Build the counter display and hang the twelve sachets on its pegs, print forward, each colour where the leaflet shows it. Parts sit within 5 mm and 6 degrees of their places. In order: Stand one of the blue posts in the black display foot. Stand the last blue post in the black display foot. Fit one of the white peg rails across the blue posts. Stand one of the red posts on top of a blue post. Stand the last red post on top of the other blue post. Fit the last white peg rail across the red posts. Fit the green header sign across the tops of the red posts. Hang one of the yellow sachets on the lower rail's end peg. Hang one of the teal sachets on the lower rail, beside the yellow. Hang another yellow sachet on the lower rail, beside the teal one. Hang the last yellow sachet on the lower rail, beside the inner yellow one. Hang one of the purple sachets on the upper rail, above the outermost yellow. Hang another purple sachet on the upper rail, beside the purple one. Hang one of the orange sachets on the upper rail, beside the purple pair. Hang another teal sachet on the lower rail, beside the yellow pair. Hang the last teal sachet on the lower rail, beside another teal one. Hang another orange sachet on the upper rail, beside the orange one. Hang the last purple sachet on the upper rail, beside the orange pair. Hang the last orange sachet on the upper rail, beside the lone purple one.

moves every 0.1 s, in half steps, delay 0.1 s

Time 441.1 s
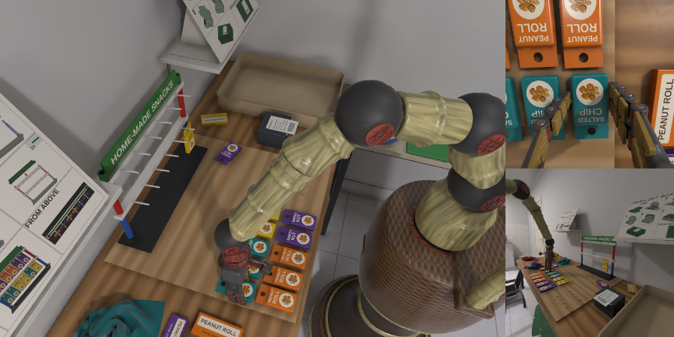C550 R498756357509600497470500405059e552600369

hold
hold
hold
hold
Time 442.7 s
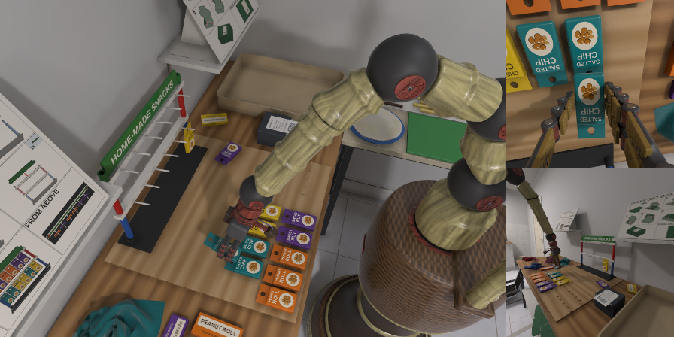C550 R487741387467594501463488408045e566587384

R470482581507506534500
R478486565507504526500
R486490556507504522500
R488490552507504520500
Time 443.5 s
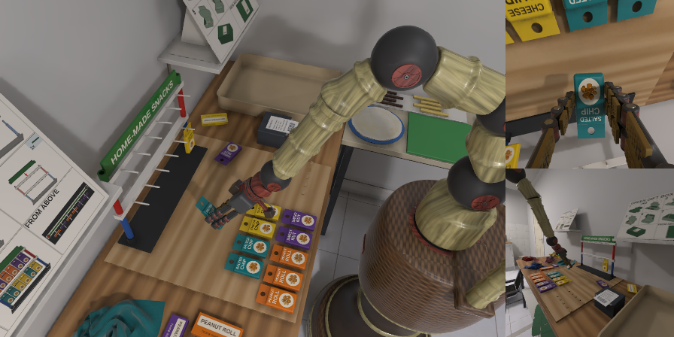C550 R478737410438578511462484409045e569591394

R464480631521510547500
R464480639526510551500
R466480639526506551500
R468482635526500551500
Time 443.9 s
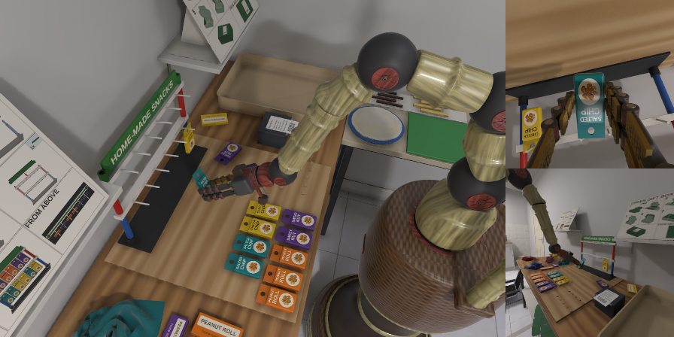C550 R470734437418551525462485409045e566602406

R468484625525496547500
R469488609525496541500
R466492581523498535500
R464500555519498527500
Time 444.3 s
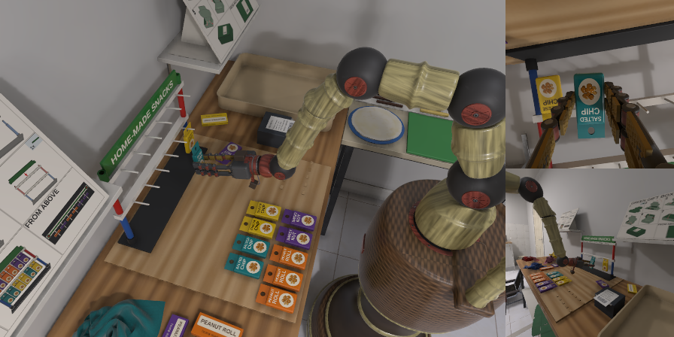C550 R464732457407524529468489406045e563615418

R469506529515500520500
R474504515510500512500
R488502502506500506500
Re539544475
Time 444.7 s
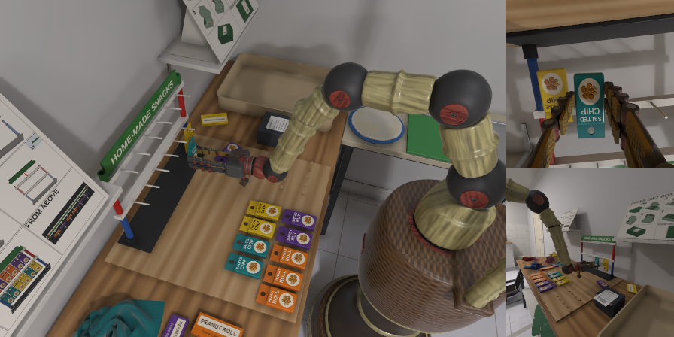C550 R458734463405510529470495405045e559629423

hold
R500496498
hold
hold
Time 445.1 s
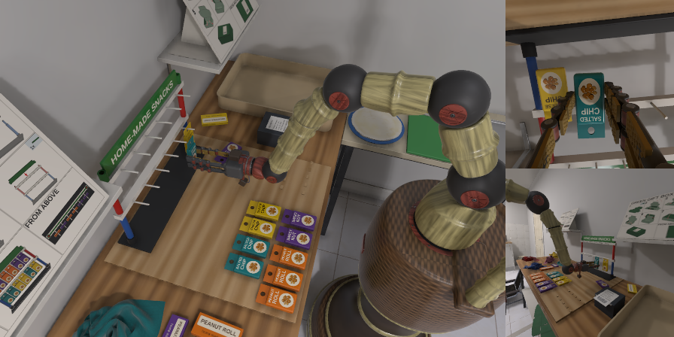C550 R458734463405510530470495405045e559630423

hold
hold
R502496498
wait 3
R494498502500500502500
R486498504
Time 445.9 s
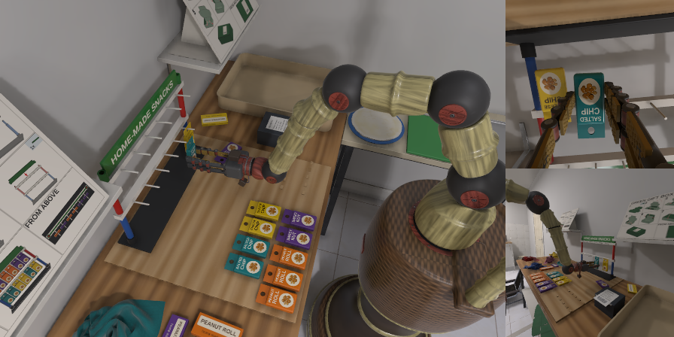C550 R457734463405510530470495405045e559630423

R474502509
R466504511
R466506511
R472504509
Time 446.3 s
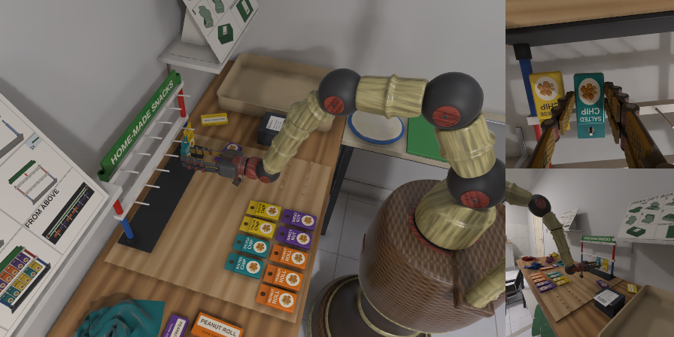C550 R450735465405509530470494405045e556634424

R484502506
R490498504
hold
hold
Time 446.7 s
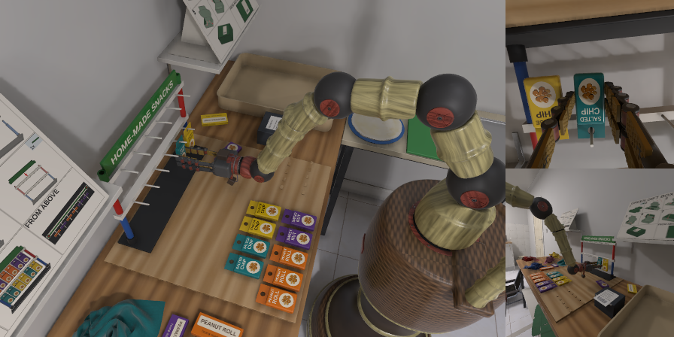C550 R448736466405509530470494405045e555635424

hold
hold
R502498498500500500514
hold
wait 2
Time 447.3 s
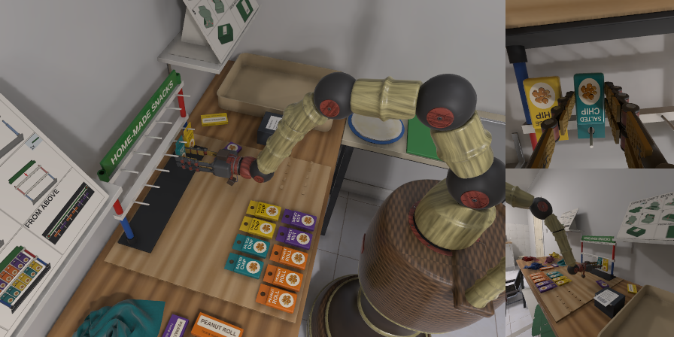C550 R448736466405509530470494405046e555635424

hold
R502496500
hold
R502502500500500498500
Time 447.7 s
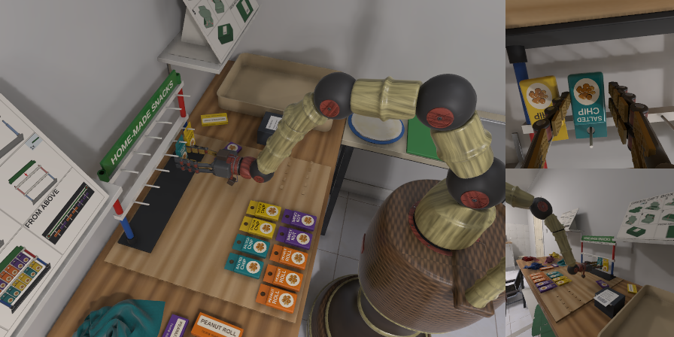C550 R448736466405509530470494405059e555635424

R504508498498500492500
R508520498495500482500
R514526496493498476500
R526526491491498472500
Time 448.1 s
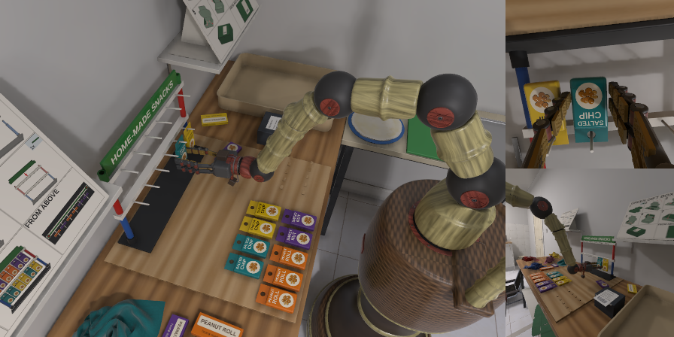C550 R448740466406517529470495405059e555632424

R540518489489500470500
R552494484491504468500
R563478478491508462500
R571472468493514456500
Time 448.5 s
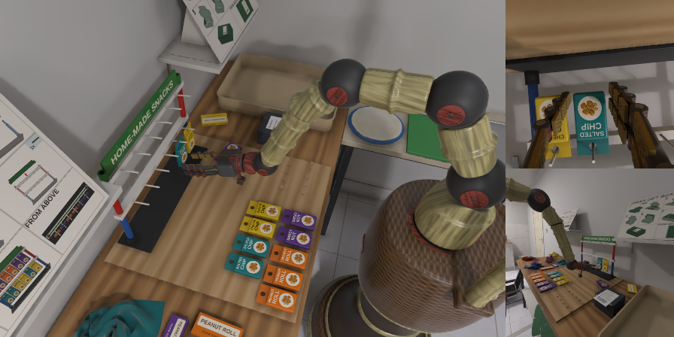C550 R456742463412538528468496405059e560619421

R579478458493516452500
R586488443488508448500
R592494439482500446500
R596496439480496447500
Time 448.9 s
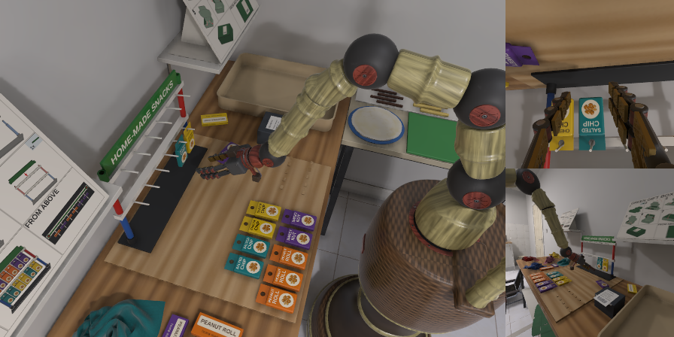C550 R473739454431566531461502408059e568599412

R596498439478494447500
R594502439478494447500
R594504439478494447500
R594506439478492447500
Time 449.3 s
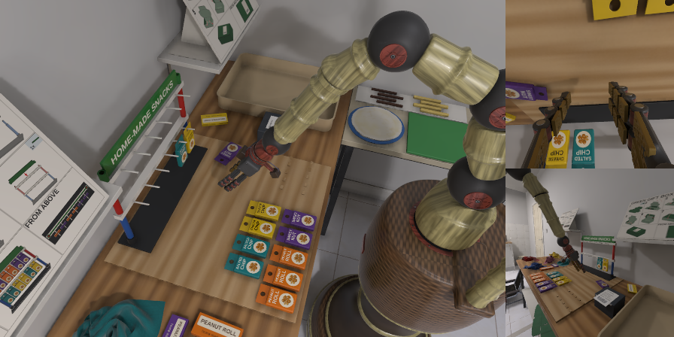C550 R492740442459589518465503406059e573589407

R594506439478492449500
R586508445481492453500
R577508452483494458500
R561508460487494464500
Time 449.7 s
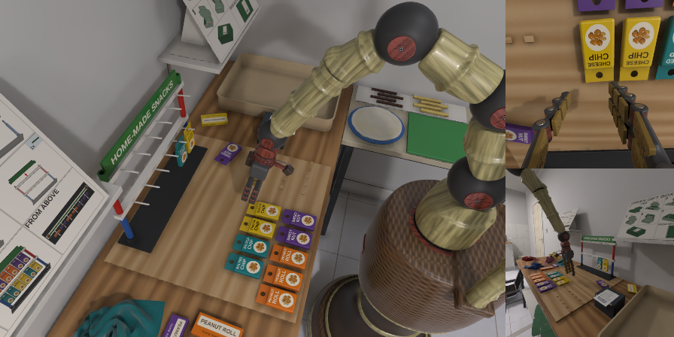C550 R507741432486599506470501405059e573586406

R547504471489496472500
R533502479493498480500
R522500487496498488500
hold
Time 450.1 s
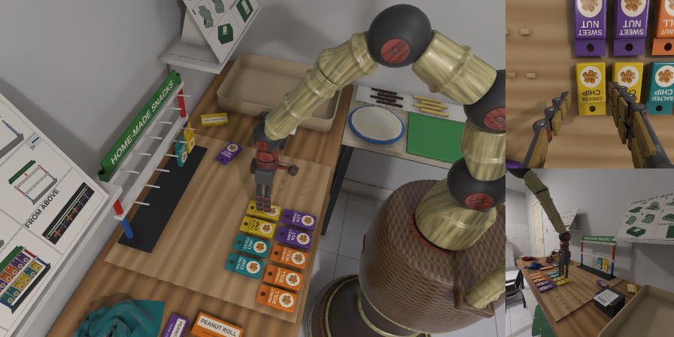C550 R518743426507600498473500404059e570587406

R504498500500500498500
hold
hold
R504506500
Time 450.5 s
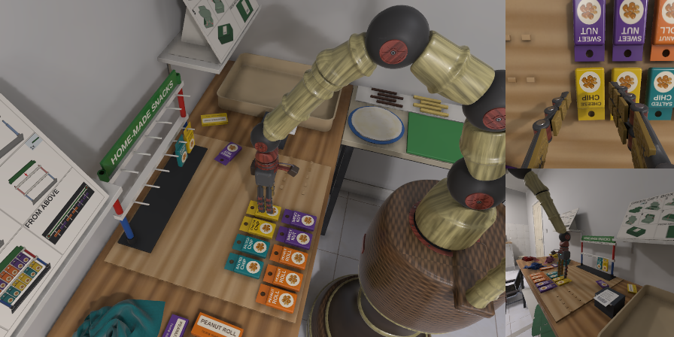C550 R519743425509600498474500404059e569587406

R504516500498500500500
R506534500
R504544500
R508546498
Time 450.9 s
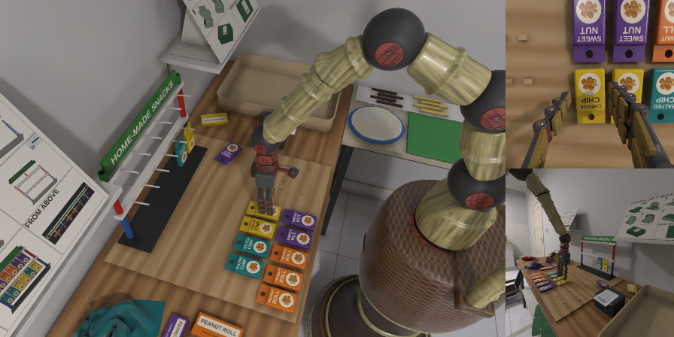C550 R519748425509600497473500404059e566591407

R508538498
R506526500
R504516500
hold
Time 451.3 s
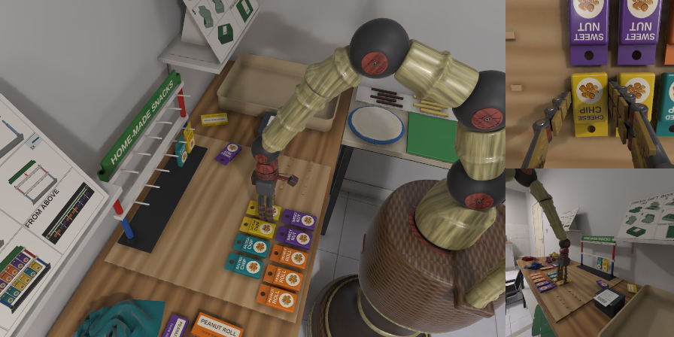C550 R520755425509600497473500404059e563596408

hold
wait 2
R502498502500500500486
hold
hold
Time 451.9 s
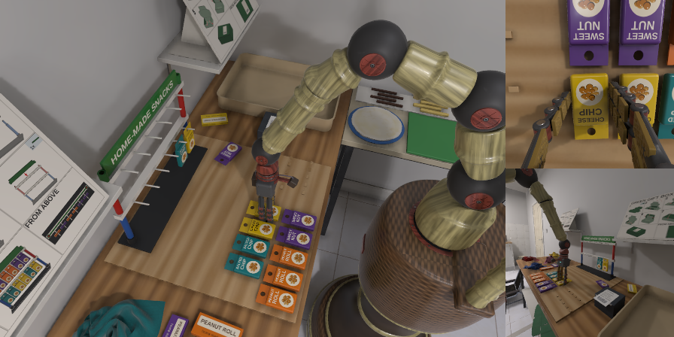C550 R520756425509600497473500404059e563596408

R502496500
hold
hold
hold
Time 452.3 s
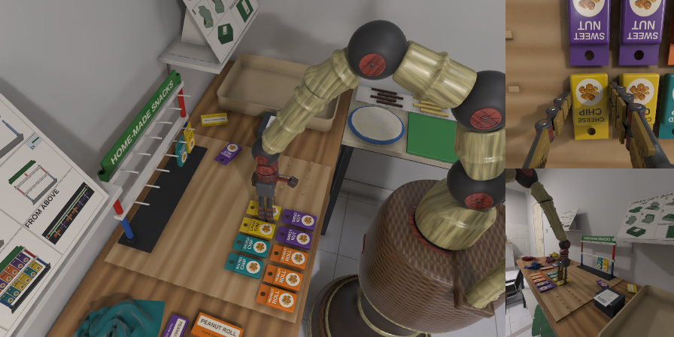C550 R520756425509600497473500404054e563596408

hold
hold
R502498500500500500497
hold
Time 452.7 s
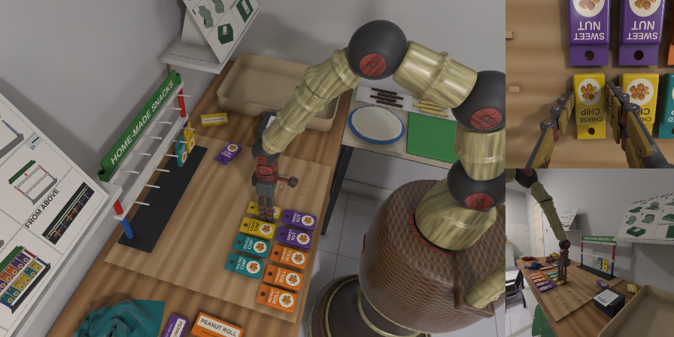C550 R520756425509600497473500404046e563596408

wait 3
R502496500
R502488500
R500474502
R494454504502500506500
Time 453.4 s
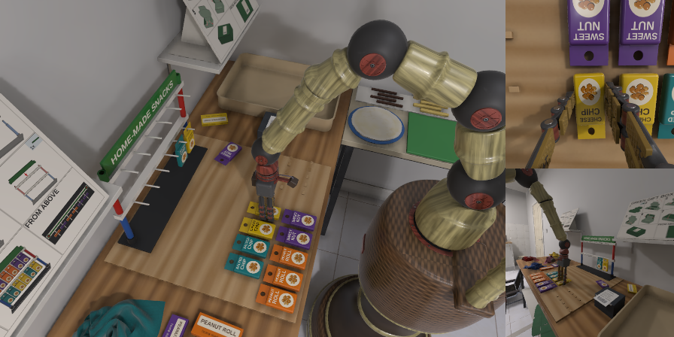C550 R520755425509600497473500404045e564594408

R486440506504502512500
R474446509507502520500
R458460515509502528500
R445476520513502536500
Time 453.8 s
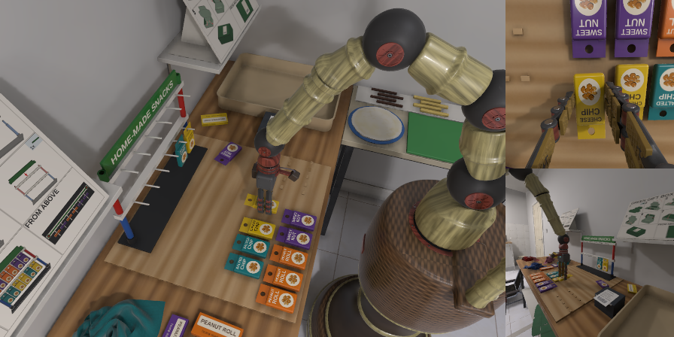C550 R516745426499600501473500404045e571587405

R431478526515504546500
R425478526517504550500
R423476528520504553500
R423478526520504553500
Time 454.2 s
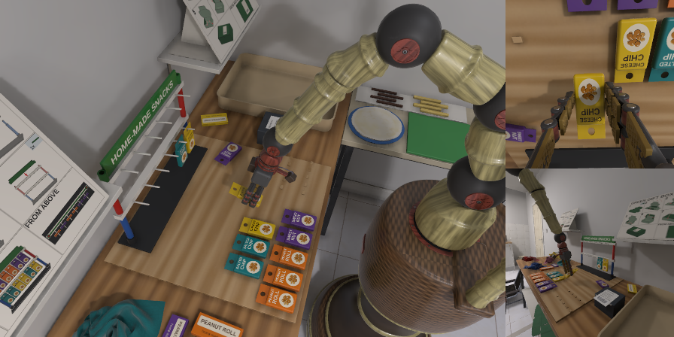C550 R501741431469594512470502405045e575586404

R421478526518504556500
R421476526518504556500
R421478526518502556500
R423478526518502556500
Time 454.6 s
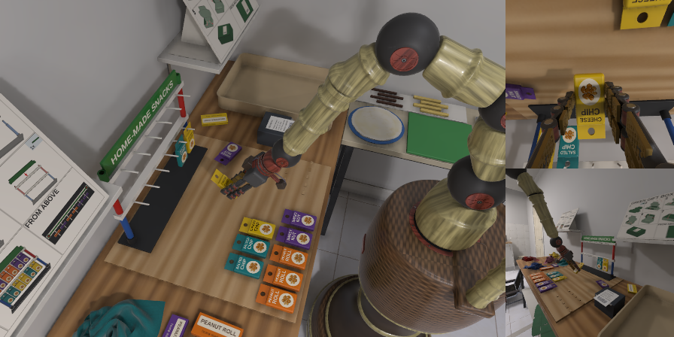C550 R487738436441578522467502406045e574591404

R423480526516500556500
R423480526514498556500
R425482526514496554500
R431484524511496550500
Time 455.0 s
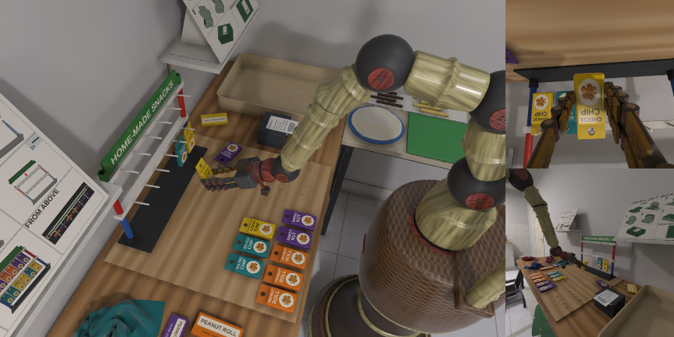C550 R469734441416545529466499406045e565608408

R439490522509496546500
R447496520509498538500
R454504517507498530500
R466504511505498520500
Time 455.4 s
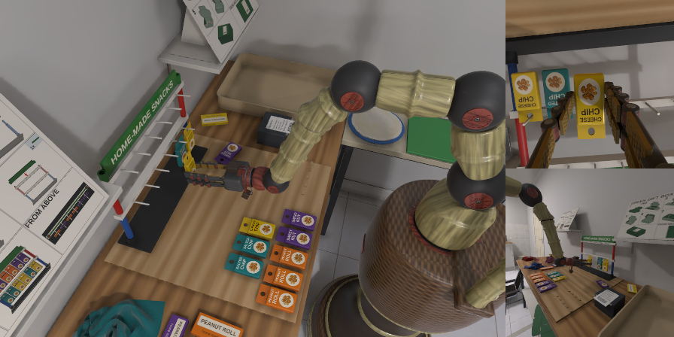C550 R456733446406518530469496405045e557624411

R480506509502500512500
R492502504502500506500
hold
hold
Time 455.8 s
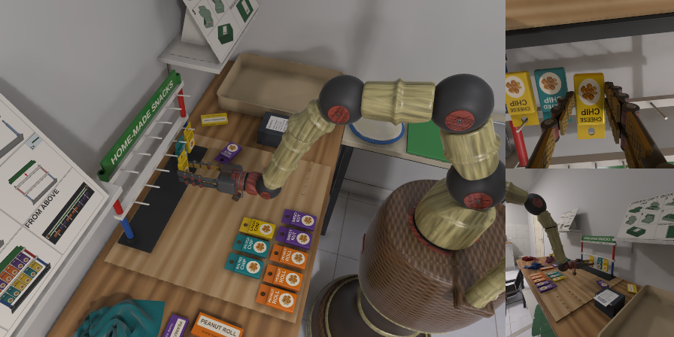C550 R452734447405510530470495405045e555630412

hold
R494498502
R486500504
R474502509500500502500
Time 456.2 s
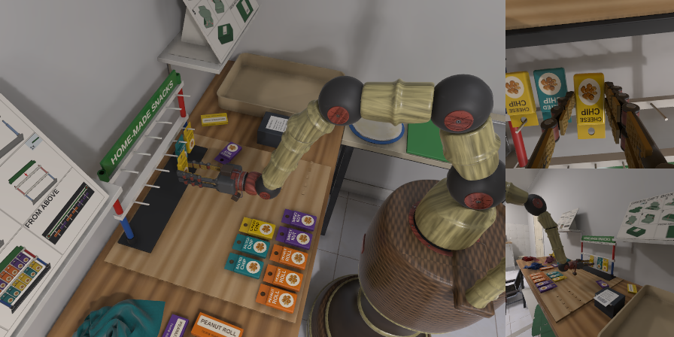C550 R451734447405510529470495405045e555630413

R468506511
R468506513
R472504511
R484502506
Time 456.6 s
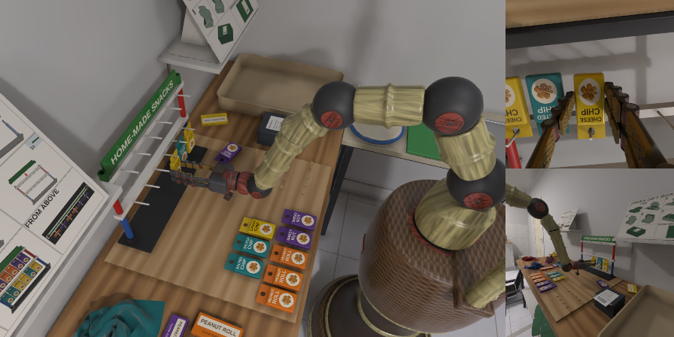C550 R445736449405509529470495405045e553634413

R490500502
hold
R500496502
hold
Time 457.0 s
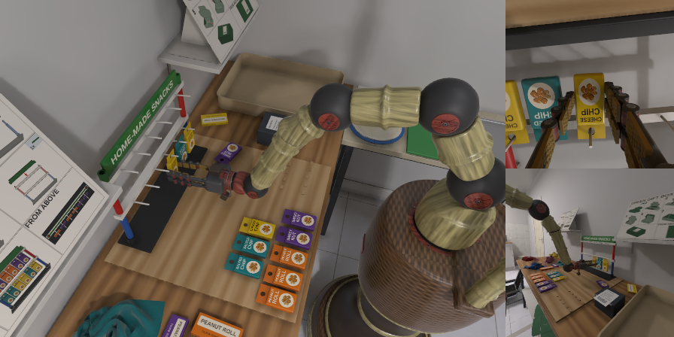C550 R442736450405509529470495405045e551635413

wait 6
R504496500500500500513
hold
hold
R502496502
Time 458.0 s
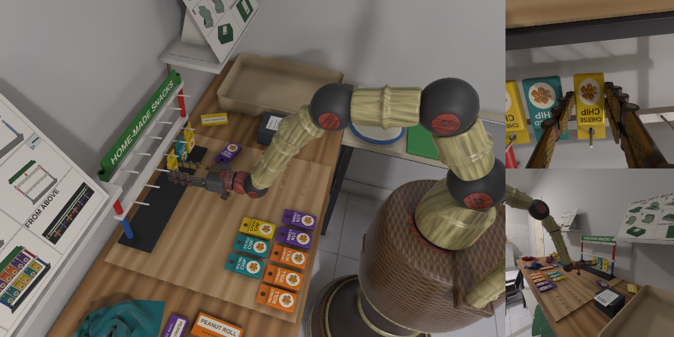C550 R443736450405509529470495405045e551635413

hold
hold
R502496500
hold
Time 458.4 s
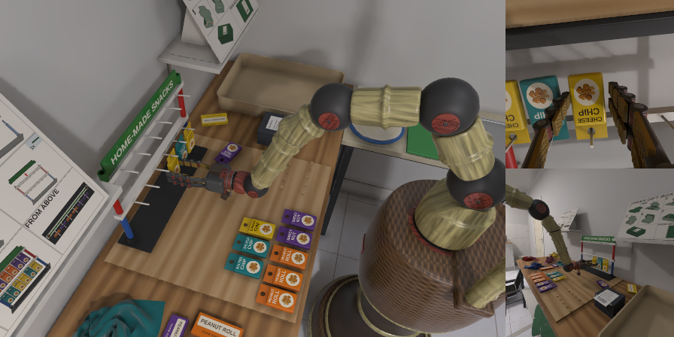C550 R443736450405509529470495405058e551635414

R502498500498500498500
R504504500498500494500
R506514498496500488500
R510526498493500480500
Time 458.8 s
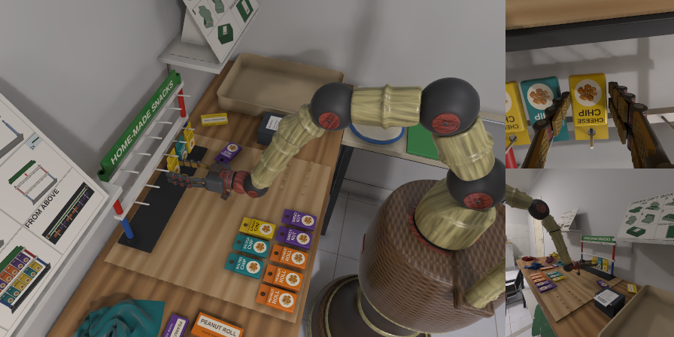C550 R443737450405511529470495405058e552635414

R518528495491500474500
R532522491491500472500
R548508485489500468500
R559486480489502464500
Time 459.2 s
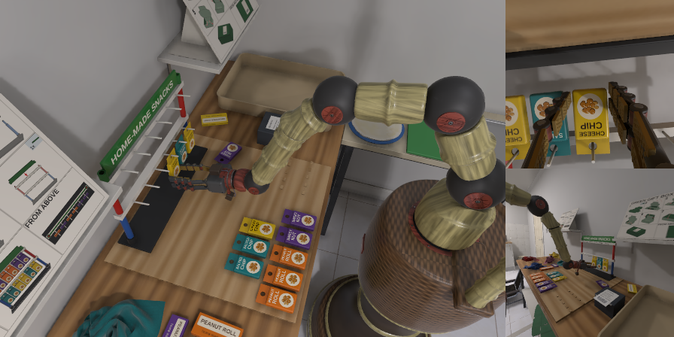C550 R447743449409529528469495405058e554626413

R571472472489504458500
R583476460487504454500
R589484447485504450500
R590492439482500448500
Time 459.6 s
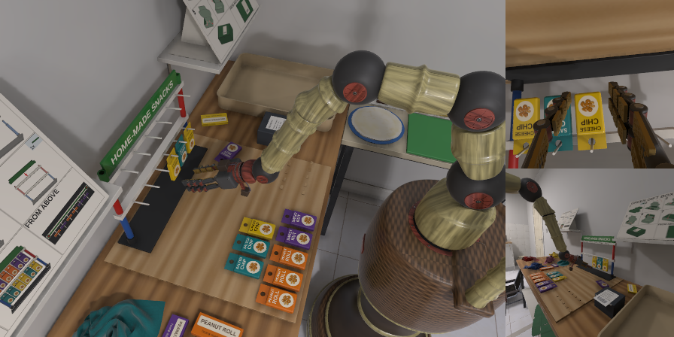C550 R462740442422556527466496406058e563605407

R590494437480498447500
R594498439478498447500
R594498437480498447500
R594502437480496447500
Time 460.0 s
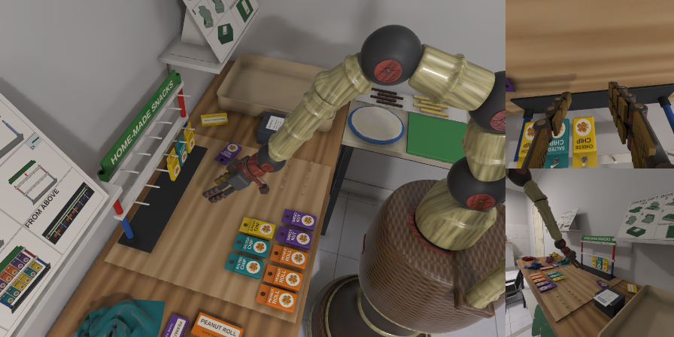C550 R480739430446583517465497406058e570591401

R592504437482496446500
R592508437482496446500
R588508441484496448500
R579508448487496454500
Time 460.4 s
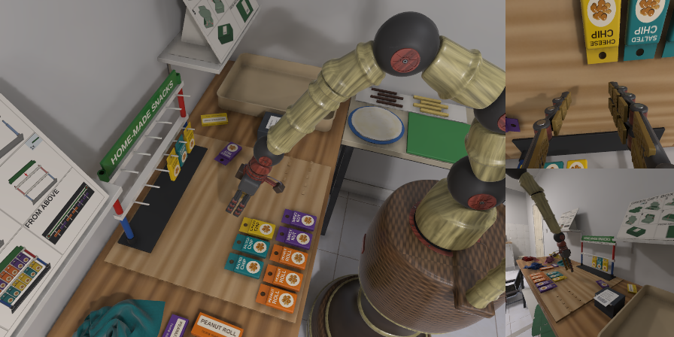C550 R496741419475596507467498406058e571587399

R565506458489496462500
R553506466489498470500
R537502477491498478500
R526500483496498484500
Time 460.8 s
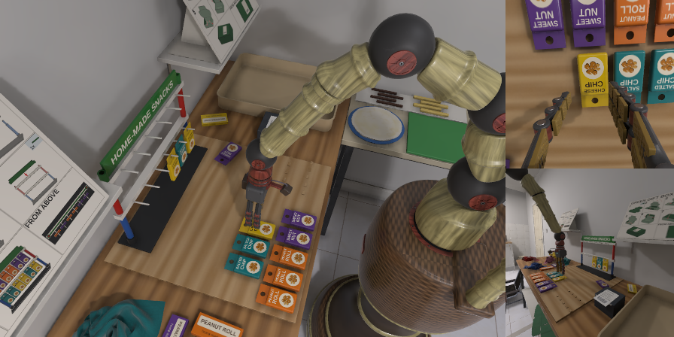C550 R511742410503600499468500405058e568587397

R516500492498498490500
hold
hold
hold
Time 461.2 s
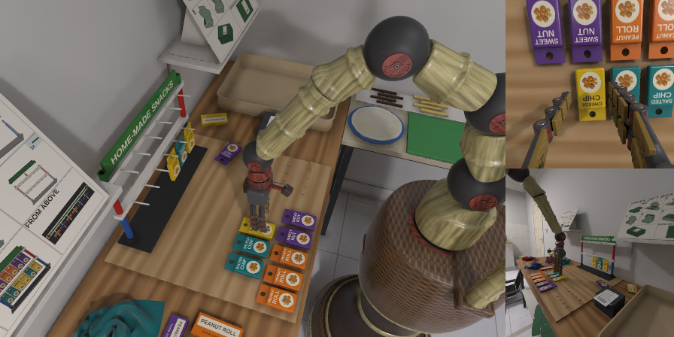C550 R513743408509600497470500405058e567588397

hold
R502506500
R502516500
R504528498500498500500
R504534498
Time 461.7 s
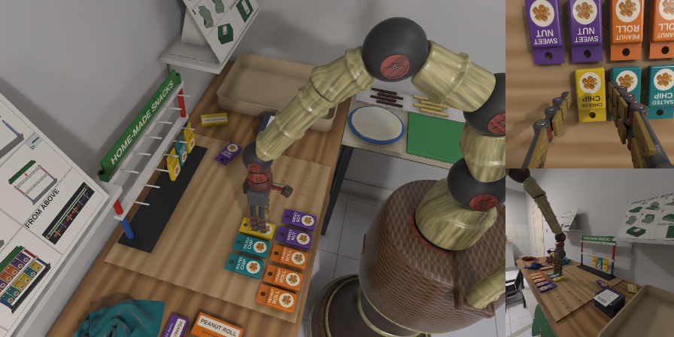C550 R513745408509600497470500405058e565590397

R506532500
R504526502500498502500
R504522502
R504522500
